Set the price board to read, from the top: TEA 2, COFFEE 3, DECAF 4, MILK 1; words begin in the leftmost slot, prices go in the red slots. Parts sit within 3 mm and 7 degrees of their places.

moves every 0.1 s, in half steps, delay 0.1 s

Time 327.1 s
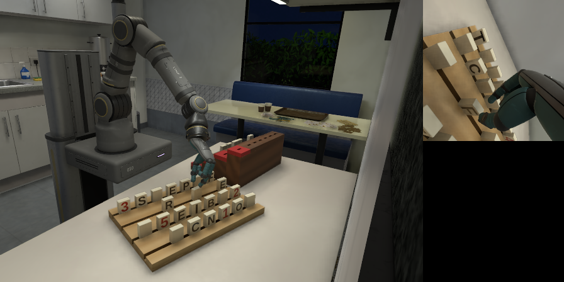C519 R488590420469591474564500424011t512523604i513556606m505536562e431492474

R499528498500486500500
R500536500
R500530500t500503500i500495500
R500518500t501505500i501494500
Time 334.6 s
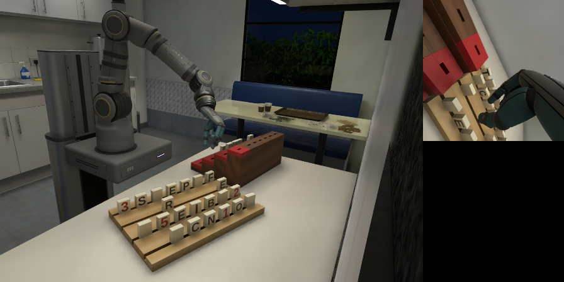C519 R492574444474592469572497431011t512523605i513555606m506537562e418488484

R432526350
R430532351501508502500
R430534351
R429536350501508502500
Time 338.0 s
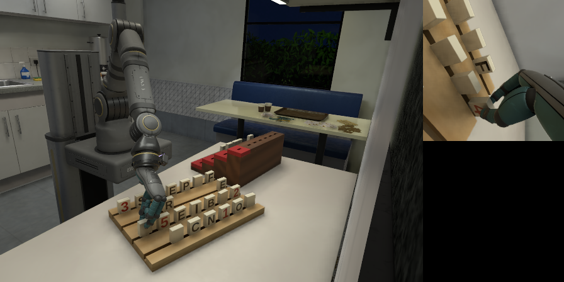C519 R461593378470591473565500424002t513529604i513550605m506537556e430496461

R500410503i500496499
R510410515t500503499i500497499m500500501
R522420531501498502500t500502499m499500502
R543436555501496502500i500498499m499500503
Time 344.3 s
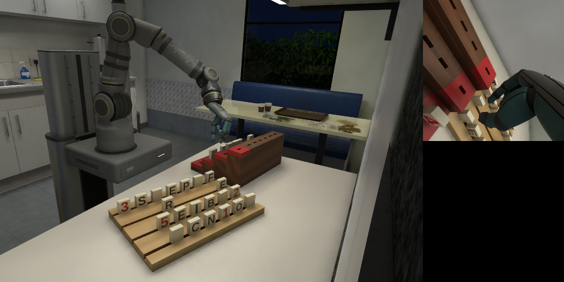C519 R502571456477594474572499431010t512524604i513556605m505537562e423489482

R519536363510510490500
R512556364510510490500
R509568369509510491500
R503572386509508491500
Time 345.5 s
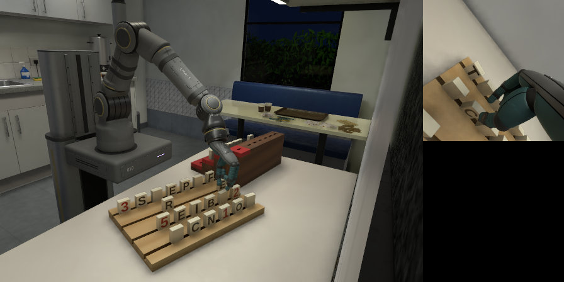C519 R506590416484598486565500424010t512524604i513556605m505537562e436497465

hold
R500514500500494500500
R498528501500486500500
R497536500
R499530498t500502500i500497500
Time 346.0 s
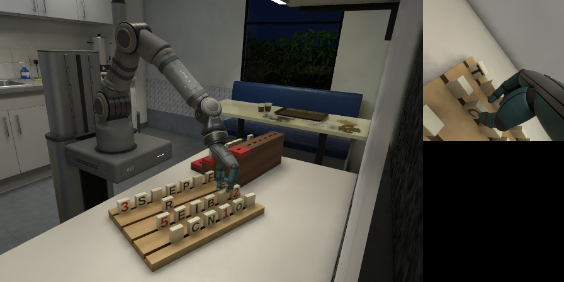C519 R506593416485598485569500428010t512524604i513556605m505537562e437498464

Rt500505500i500495500
Ri500495500
R500502500t500502500i500497500
Rt501506498i501493498m500500498
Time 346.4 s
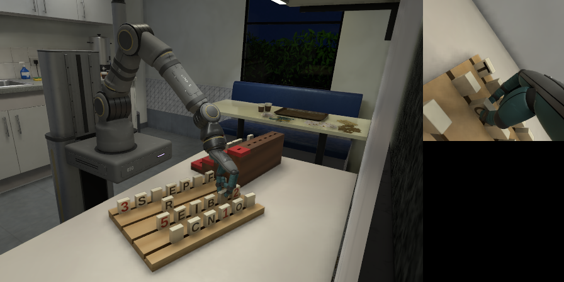C519 R506596416485598485570500428004t512527604i513551606m505537563e438498464

Rt501508498i501491497m501500497
hold
Rm500500497
R499498498m500500497
R499494498
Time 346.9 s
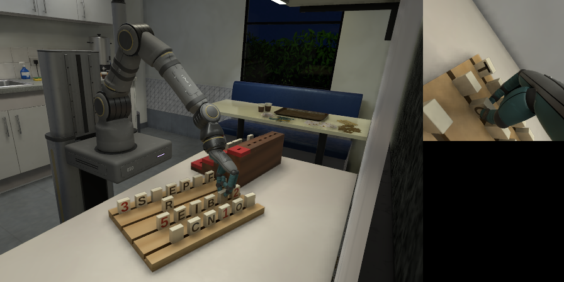C519 R506596416485598485570500428002t513528604i513550605m505537559e438498464

R499486498m500500497
R500468500
R502448499
R502424499i501494498m500500498
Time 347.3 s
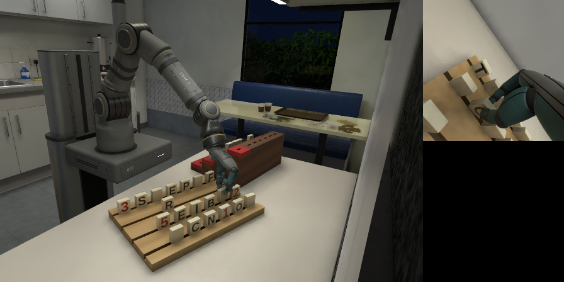C519 R506591416485598485570500428002t513528604i513550605m505537556e436497465

R502410499
R512406511500498500500
R530412525m500501498
R554422545500498500500
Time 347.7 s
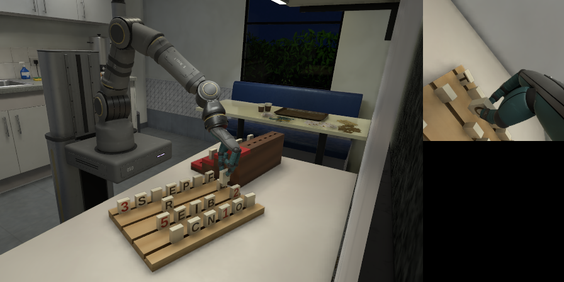C519 R507576418485598485570500429002t513529604i513550605m505537554e430494468

R574430568500498500500
R589440589500496500500
R596448609
R595456622
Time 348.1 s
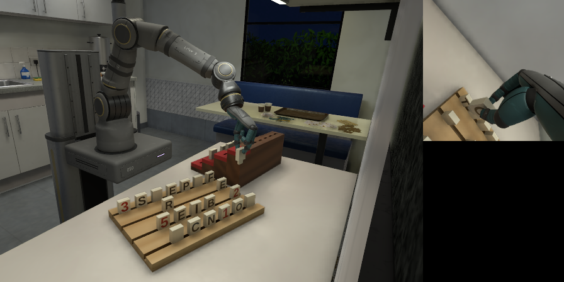C519 R521566431485598485571500430003t513529604i513550605m505538553e434495470

R591462629500498497500
R581468634500496497500e557528519
R572476638
R563482642500496500500
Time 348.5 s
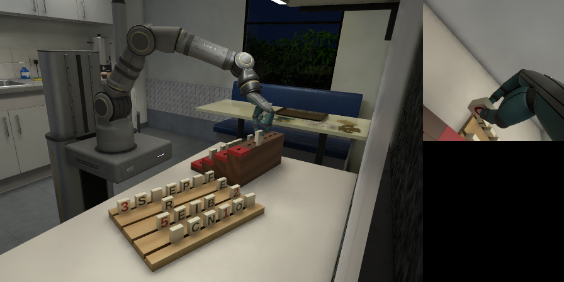C519 R536560454486598485572499431003t513529604i513550605m505538553e444499474

R556488646500496500500
R547494650
R538500652499496498500
R527504650
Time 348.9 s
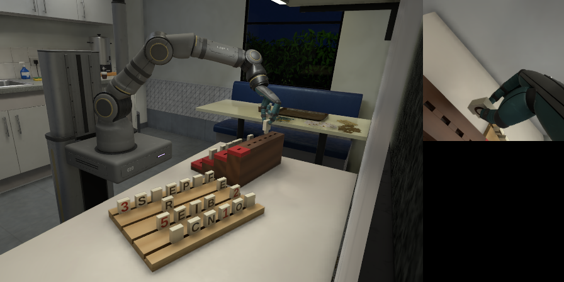C519 R544558479486598484573499432003t513529604i513550605m505538553e454506482

R519508643
R509514625
R506522603502498499500
R500528573
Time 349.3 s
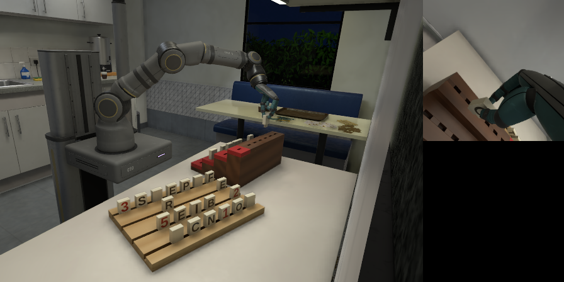C519 R547561502487598483574498433003t513529604i513550605m505538553e460513493

R500532549
R498526526
hold
hold
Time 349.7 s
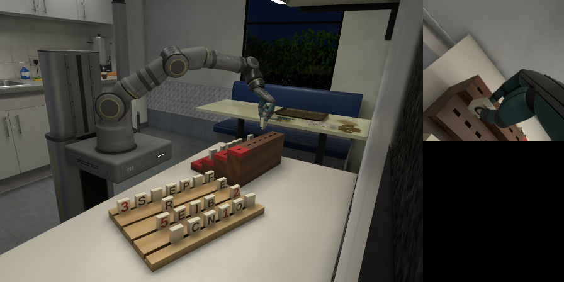C519 R547565508487598484575499433003t513529604i513550605m505538553e461515496

hold
hold
R499524496503494500500
R498546494505490504500e504500478
R498554494
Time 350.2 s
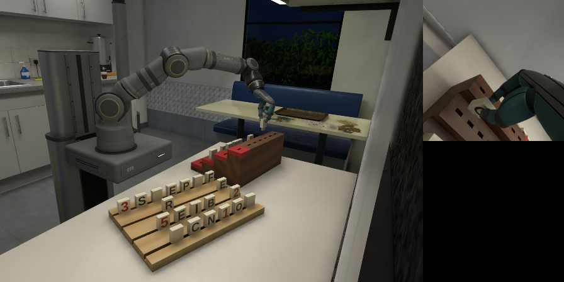C519 R547569508487598485576500435003t513529604i513550605m505538553e461515495

R499542496504496502500
R500526497
R500516497
R500512497
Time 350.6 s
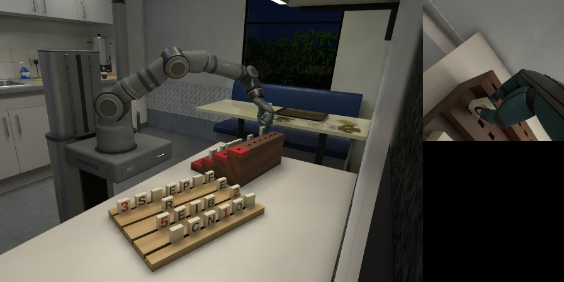C519 R547575508487598486577501437003t513529604i513550605m505538553e462516493

R499512498
R499508498
hold
hold
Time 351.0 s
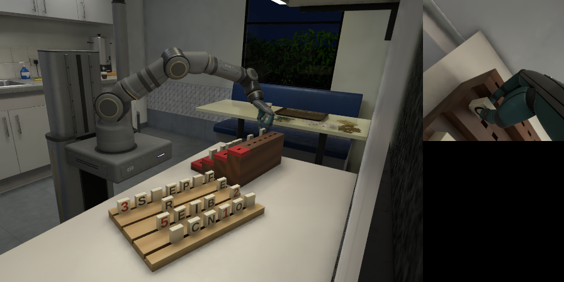C519 R547576508487598486577501437003t513529604i513550605m505538553e462516493

hold
R499504498
R499510498
R499510498
R497506500t500505499i501495499
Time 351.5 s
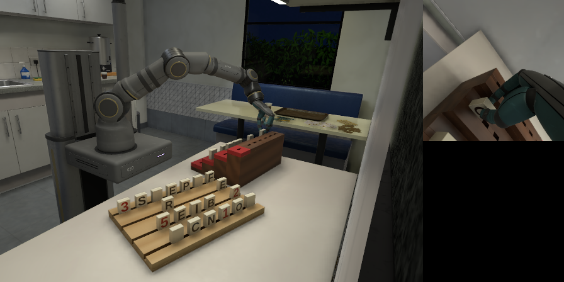C519 R547578508487598486577501437003t513529604i513550605m505538553e462516493

Rt500502500i500498500
Rt500499500i500501500
Rt500498500i500501500
Rt500498500i500502500
Rt500497500i500502500
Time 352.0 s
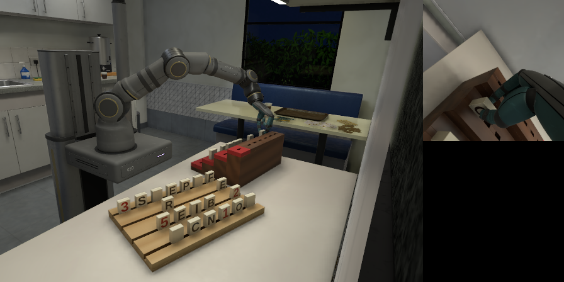C519 R547578508487598486577501437006t513527604i513552606m505538553e462516493

Rt500497500i500503500
Rm500500502
Rt500498500m500498503
Rm500500505
R499496498i499501500m500499505
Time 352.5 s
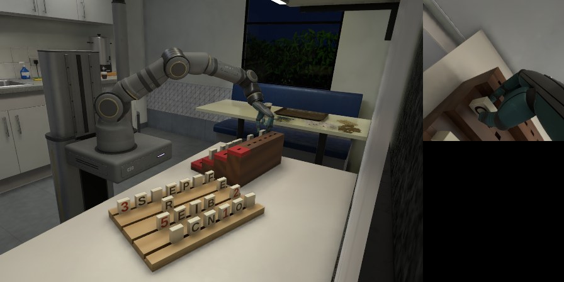C519 R547578508487598486577501437009t513524604i513555606m506537555e462516493

R499478498m500500504
R499456496m500500502
R493444483500512500500m500500502
R485446464500526500500m500500503
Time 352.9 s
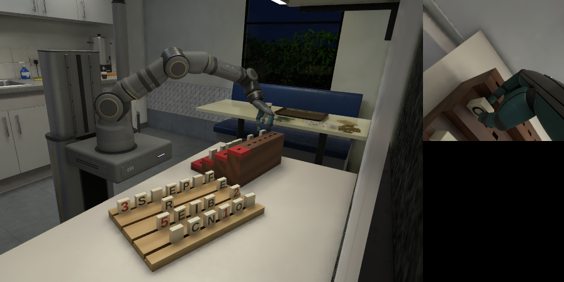C519 R547574508487598486577501437010t512524604i512556606m506537559e461515493

R470454436500548500500m500500502
R458462415500566500500m500500502
R442468399500584500500
R430474393498596501500
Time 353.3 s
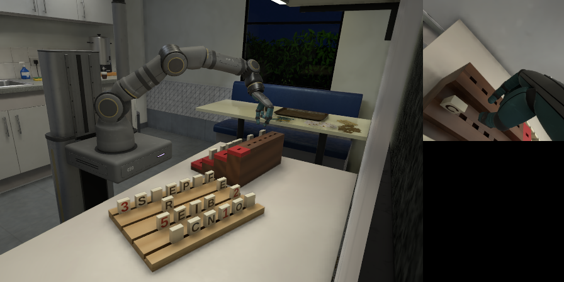C519 R542566497484598490556501417010t512523604i512556606m506536562e460512491

R419476398498602501500
R413480404500604503500
R411484418501606502500
R412488427500606503500e492494461
